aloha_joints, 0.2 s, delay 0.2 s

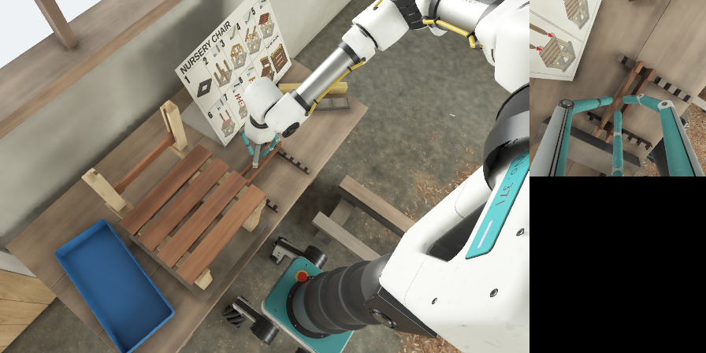R joints 55 44 -110 101 50 -57 -105, 425 -204 25, 0 0 -100, -100 0 0, 24, tips 0 -18 199, 16 9 199, -16 9 199. Torso joints 470. Base. Camera 176 205 966, 18 -36 -92, -79 -60 8
[0.967, 0.772, -1.913, 1.771, 0.873, -0.987, -1.839, 0.14, 0.000, -0.018, 0.199, 0.016, 0.009, 0.199, -0.016, 0.009, 0.199, 0.470, 0.000, 0.000, 0.000]

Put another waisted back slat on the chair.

[0.935, 0.747, -1.917, 1.713, 0.858, -0.952, -1.844, 0.14, 0.000, -0.019, 0.199, 0.016, 0.009, 0.199, -0.016, 0.009, 0.199, 0.470, 0.000, 0.000, 0.000]
